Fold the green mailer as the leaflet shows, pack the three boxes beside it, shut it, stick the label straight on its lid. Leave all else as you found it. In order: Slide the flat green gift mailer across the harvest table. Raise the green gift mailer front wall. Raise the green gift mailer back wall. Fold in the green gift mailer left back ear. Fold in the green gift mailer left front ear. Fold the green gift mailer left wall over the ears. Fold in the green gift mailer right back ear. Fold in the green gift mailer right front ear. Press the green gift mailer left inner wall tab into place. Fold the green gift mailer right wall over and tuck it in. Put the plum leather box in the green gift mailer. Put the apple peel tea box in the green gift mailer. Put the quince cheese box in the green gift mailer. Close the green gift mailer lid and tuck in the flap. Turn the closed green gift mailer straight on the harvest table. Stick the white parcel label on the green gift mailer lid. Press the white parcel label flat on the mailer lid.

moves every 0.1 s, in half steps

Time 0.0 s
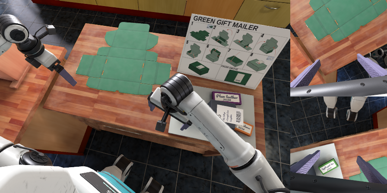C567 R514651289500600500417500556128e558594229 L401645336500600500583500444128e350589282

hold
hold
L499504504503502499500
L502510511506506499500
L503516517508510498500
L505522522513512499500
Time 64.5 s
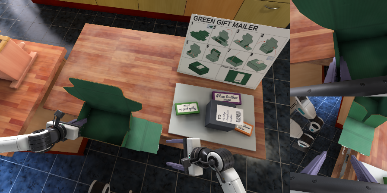C567 R516689258448585512501487599085e566628177 L412688297512587548597500477009e330631253

hold
hold
hold
R483526501
R466552501
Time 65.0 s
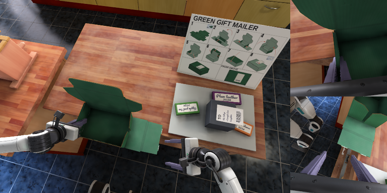C567 R513693258448585512501487599085e566628177 L412688297512587548597500477009e330631252

R458562501500502500500
R460550502503500499500
R472506503508494498500
R482458505514486497500
R487436508518482495500
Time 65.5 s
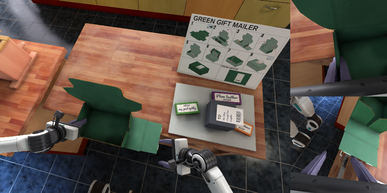C567 R506695260449585515495480598085e565631179 L411688297511587549597500477009e330631252

R479436510519480493496
R473438511519480493500
R468442512517480492495e498480518
R462448518518478491495
R455452521521476490500
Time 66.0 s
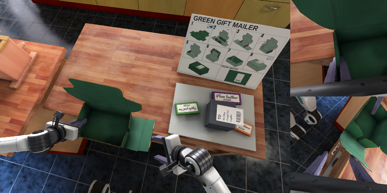C567 R498679264453585521475464590076e565626182 L411688297512587549597500477009e329630252

R452458521521476490494
R450462522519478489500 L503498499
R446468524516474487497
R443476525513472484495
R443482525510470481500
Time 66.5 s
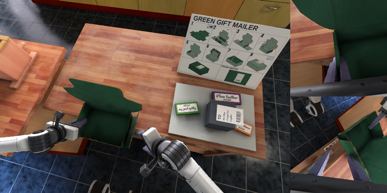C567 R484670271458588524450456574065e560624195 L412688297511587549597500477009e330630252

R447484522510472481500
R453490520509474479500
R462498518505476477500
R468506515504474476500
R471512515504474476504
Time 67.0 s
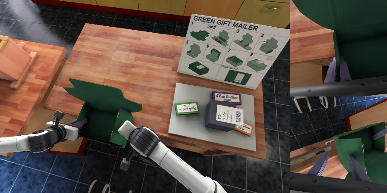C567 R473669276472594521425466556065e549620213 L412688297512587549597500476009e330630252

R473518511502474475500
R476522511500474474508
R483528511498474474500
R489532509495474475500 L503498499500498500500
R493536510498474474500
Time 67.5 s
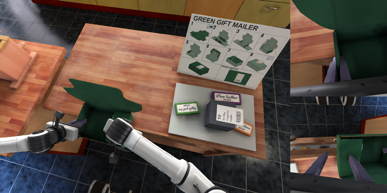C567 R469675279492599515407487536073e536617225 L412688297511587549597500476009e330630252

R494540508500478474495
R498538506507484471500
R501538503515488469500
R503538502520492470495e474492514
R504534501520496473500
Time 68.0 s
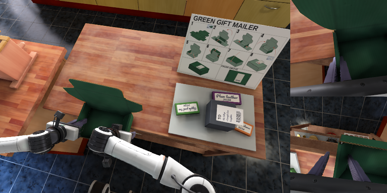C567 R468685280516595526403510523063e526616231 L412688297511587549597501477009e330630253

R503520499514498483495
hold
R502502501500500500495
hold
R500500500500500500495
